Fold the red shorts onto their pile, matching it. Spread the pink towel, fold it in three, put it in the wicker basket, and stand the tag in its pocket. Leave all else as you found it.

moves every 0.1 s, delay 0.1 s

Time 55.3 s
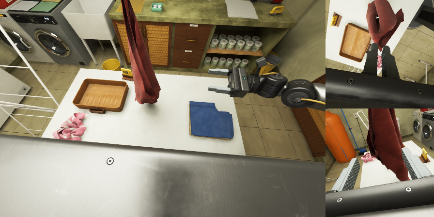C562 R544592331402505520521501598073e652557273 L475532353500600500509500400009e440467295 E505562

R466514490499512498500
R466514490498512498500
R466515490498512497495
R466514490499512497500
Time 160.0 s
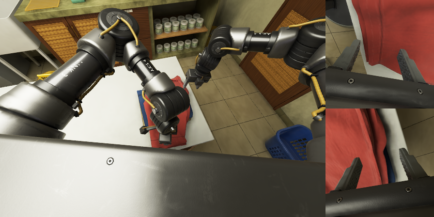C562 R541639358486598510599514507069e600549322 L505644289507600502508498600068e469551335 E505562

R503495450496505495505 L473495502500497503500
R503495450496505495500e496483501 L474495503500497503500e490483503
R503495450495506495500e493481502 L474495502499497502504e485487504
R503495450495506495500e488479503 L473494503499497502500e481488505
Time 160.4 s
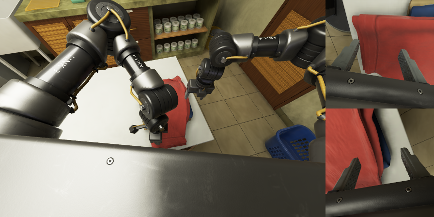C562 R542637337494600506600507499074e602547322 L494642290503600501503499600071e464546336 E505562

R503496453495505495500e487482503 L474495502499498502500
R502496469e489485502 L484496502499499502500
R501499486498501498503 L493499500
hold
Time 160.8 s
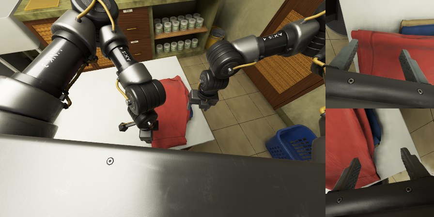C562 R543634320500600501600501492074e598538323 L485639292500600500500500600075e458542338 E505562

hold
hold
hold
hold
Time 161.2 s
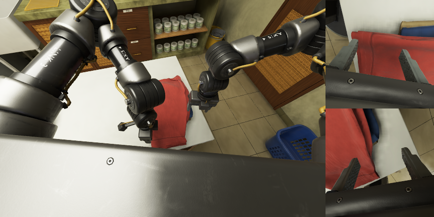C562 R543634319500600500600500492077e597538323 L484639291500600500500500600075e457542338 E505562

hold
hold
hold
R499500500
hold
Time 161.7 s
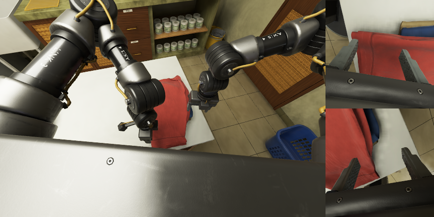C562 R543634319500600500600500492077e597538323 L484639291500600500500500600075e457542338 E505562

hold
hold
hold
R500497500e501497500 L500496500e501497500
R500490500e501491500 L500490500e501490500
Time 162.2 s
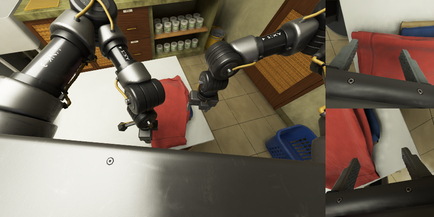C562 R543634319500600500600500492077e597538323 L484639291500600500500500600075e457542338 E505562

R500482500e501482500 L500482500e501482500
R500475500e501476500 L500476499e500476500
R500470500e501471499 L500470499e500471500
R500472500e501473499 L500472499e500473500
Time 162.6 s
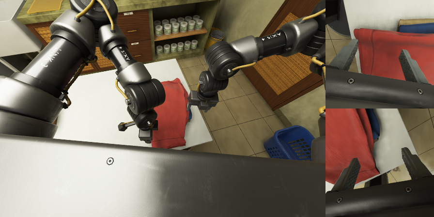C562 R543634319500600500600500492077e597539323 L484639291500600500500500600075e458543338 E505562

R500476500e501476499 L500476500e500475500
R500481499e501481500 L500481501e500481500
R500481500e500481500 L500481501e500481500
R500481500e500481500 L500481500e500482500
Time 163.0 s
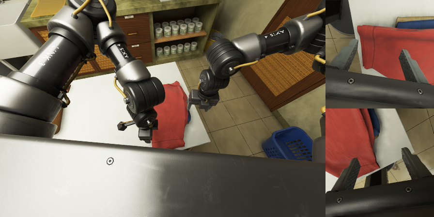C562 R543633319500600500600500492077e597538323 L484637291500600500500500600075e458541338 E505562

R500482500e500482500 L500482500e501482500
R500481499e500480500 L500481499e501481500
R500480500e500480500 L500480500e500480500
R500480500e500480500 L500480500e500480500
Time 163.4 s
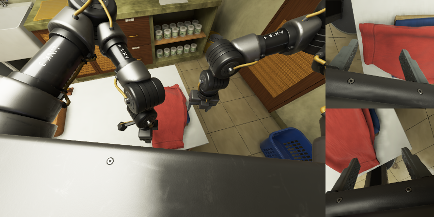C562 R543633319500600500600500492077e597538323 L484638291500600500500500600075e458541338 E505562

R500480500e501480500 L500480500e500480500
R500483500e500482500 L500483500e501483500
R500489499e500488501 L500489500e500491501
L500496500e501497500
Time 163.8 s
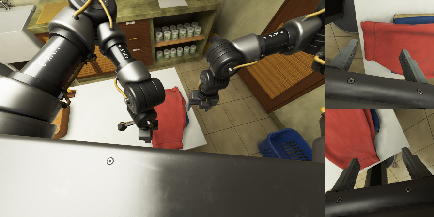C562 R543633319500600500600500492077e597538323 L485638291500600500500500600075e458541338 E505562

hold
hold
R500499501
hold
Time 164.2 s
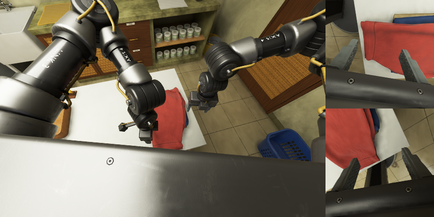C562 R543635319500600500600500492077e597539323 L485640291500600500500500600075e458543338 E505562

B499500501
B492500511
B479499528
R498499497 B469499542
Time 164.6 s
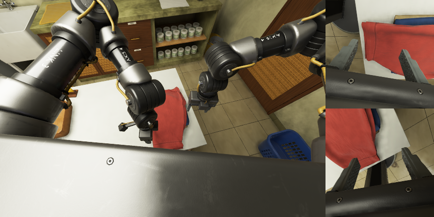C562 R543635319500600500600500492077e597539322 L484640291500600499500501600075e458542338 E505562

R495497494 L496498494 B468499544
R496497495 B475499535
B487500518
R505503506 L504501506
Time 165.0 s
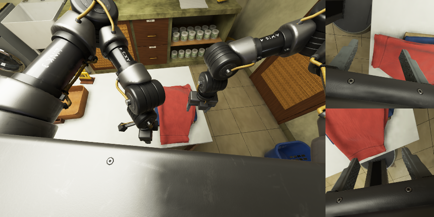C562 R543634320501600501600499492077e599539326 L485639292500600500500500600075e460543342 E505562

hold
R504502504
hold
hold
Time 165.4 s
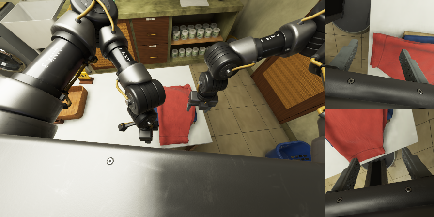C562 R543635318500600500600500492077e595539321 L484640291499600499500501600075e456542336 E505562

hold
hold
hold
R501511498500508501497 L505509503500499500497
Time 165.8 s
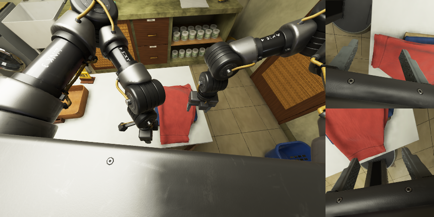C562 R543635319500600500600500492077e597539324 L485640292500600500500500600075e458542339 E505562

R498519492501515501500 L506517501501499500500
R496524487501519501500 L507522500502498500500
R496523488502519501497 L508521501503498500497
R497525489502520502500 L510522502502498500500
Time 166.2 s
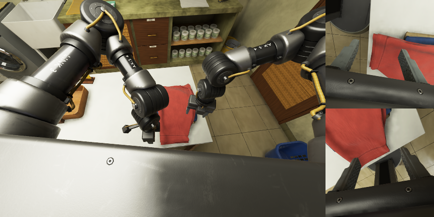C562 R542642316499600501596501473070e597544324 L487646292500600501498499600069e460548338 E505562

R498525490502520502500 L510522502502498500500
R498525490501520502500 L509522502502498500500
R497525489501520501496 L508522501502498500497
R497525489501520501500 L508522501502498500500
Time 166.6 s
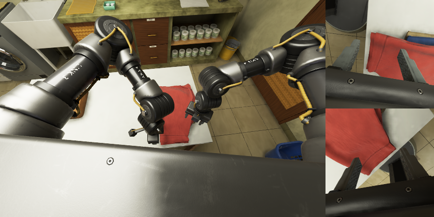C562 R541652312497600504585504448066e595554324 L490655292499600504496496600066e463556336 E505562

R497524489502520502500 L508522501502498500500
R498524490502519502500e496522498 L509521502502498500500
R499525490501519502497 L509522502502498500497
R498525490501519501500 L509522502502498500500
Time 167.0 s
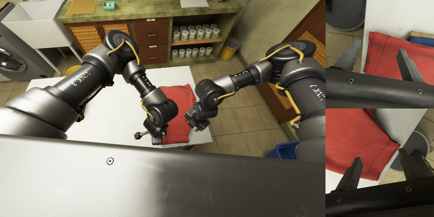C562 R540660308497600506570507429067e594564323 L493662293499600506493494600066e466564335 E505562

R497524489501520501500 L509522502
R497524489502520501500 L509521501502498500500
R497524489502520502497 L508522501502498500496e499528492
R498525490501519502500 L509522501502498500500
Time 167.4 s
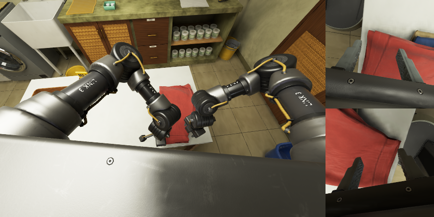C562 R539671304497600509546509412060e592574322 L497672294498600509490491599059e468572332 E505562

R498525490501519502500 L508522502502498500500
R498525490501520501500 L509522502502498500500
R498522490502519501500 L508520502e500520492
R499515493501512501500 L505513501501499500500e498516494
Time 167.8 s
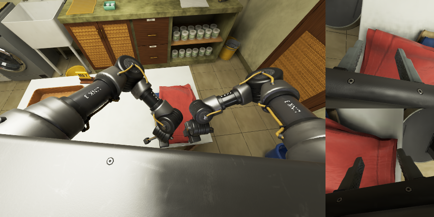C562 R539680300498599511524511403061e590585318 L500680295498599511488489599059e468582329 E505562

R499506496500505501497
hold
L500500500
hold
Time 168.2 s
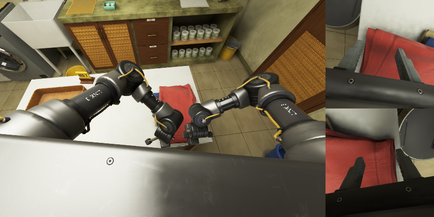C562 R538684299498599512513512402058e590589317 L502683295498599512487488598059e468586327 E505562

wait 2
R499508499 L500508499500500499500
R498516498 L500517498e492518494
R498521497501500499500 L499522498501500499500e487526491
R497520498 L499521498e489523491
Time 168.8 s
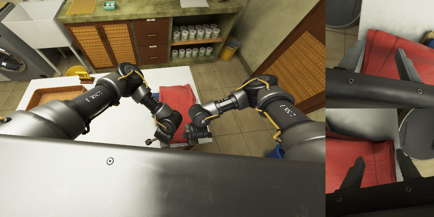C562 R538686298498599512513512402058e590591315 L502685295498599512487488598059e466588327 E505562

R498515498 L499516499e493515494
R499510499 L500510499
R500506500 L500506500
R500506500 L500506500
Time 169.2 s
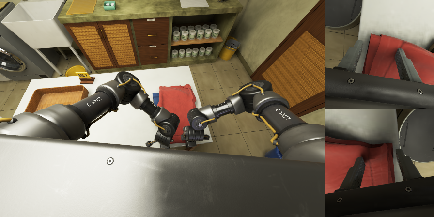C562 R537693298499599513513513402058e589596313 L502693294499599512487488598059e464595324 E505562

R500506500 L500506500
R500506500 L500506500e495508497
Le495507498
hold
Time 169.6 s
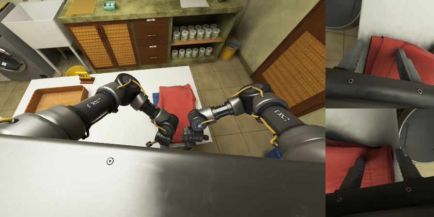C562 R537695298499599513513513402058e589597312 L501695294499599513487487598059e463597323 E505562

hold
R500500500 L500501500
hold
R500500500500500500495 L500501500500500500492
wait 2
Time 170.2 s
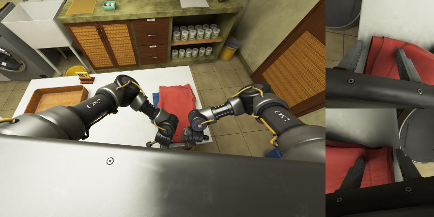C562 R537696298499599513513513402058e589597312 L501696294499599513487487598059e462598323 E505562

hold
R499501500500500500494 L500500499499500500494
L499501500
L499501500
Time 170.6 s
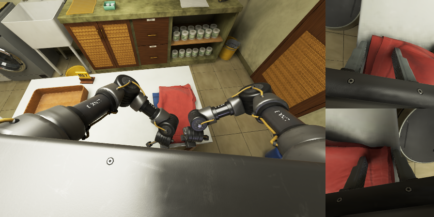C562 R537696298499599513513513402047e589597312 L501696294499599513487487598046e462598323 E505562

R500500500
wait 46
R500500500500500500494 L500501500500500500494
hold
hold
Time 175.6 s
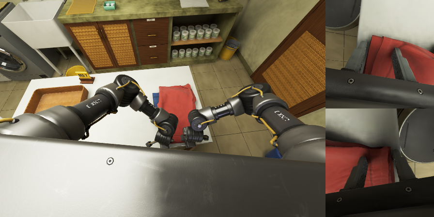C562 R537696298499599513513513402047e589597312 L501696294499599512487488598046e462598323 E505562

R500500500500500500497
hold
hold
R500500500500500500497 L500501499500500500494
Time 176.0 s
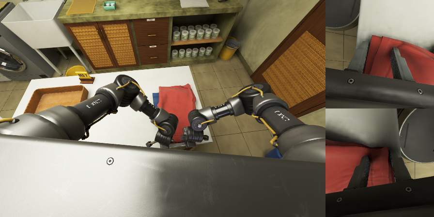C562 R537696298499599513513513402038e590597312 L501696295499599513487487598040e462598323 E505562

R500500500500500500497
R500500500499500500497
hold
R500501500500500500496 L500500499499500500494
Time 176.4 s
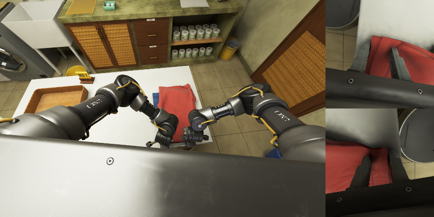C562 R537696298499599513513513402034e590597312 L501696295499599513487487598035e462598322 E505562

hold
R500501499500500500497 L500501500499500500497
hold
R500501500500500500495 L500501500500500500495
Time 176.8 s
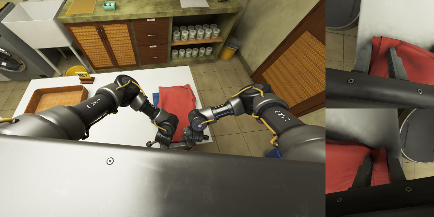C562 R537696298499599513513513402028e590597312 L501696295499599513488487598028e462598323 E505562

hold
hold
hold
R500501499499500500494 L499501499499500500494
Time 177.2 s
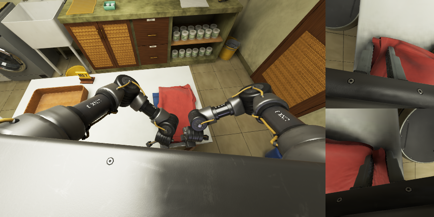C562 R537696298498599513513513402024e590597312 L501696295499599513488487598024e462598323 E505562

hold
hold
R500501500
R500501500500500500493 L500501500500499500493
hold
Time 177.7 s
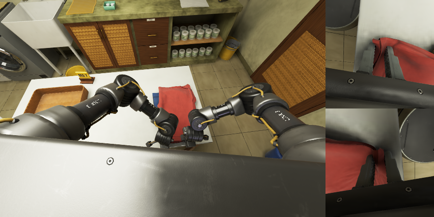C562 R537696298498599513513513402020e590597312 L501696295499599513488487598019e462598323 E505562

hold
hold
R500501499500500500493 L499502499499500500495
hold
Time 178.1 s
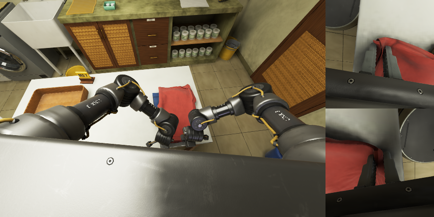C562 R537696298498599513513513402013e590597312 L501696295499599513487487598011e462598323 E505562

hold
R501502500
R501502500499500499494 L500502499499500500495
Re497498502
R501502499499500500495
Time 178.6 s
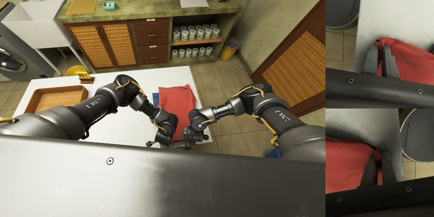C562 R537695298498599513513513402009e590597312 L501695295499599513487487598009e462598323 E505562

R501502499500500500495
hold
hold
hold
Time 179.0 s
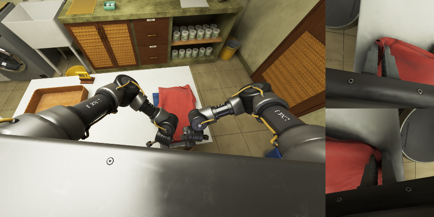C562 R537696298498599513512513402009e589597313 L502696295499599513487487598008e462598323 E505562

hold
L499502500
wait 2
R500494499499499500500 L499494499
R500486498498499499500 L498486498498500500500
R499480498497500499500 L498480498
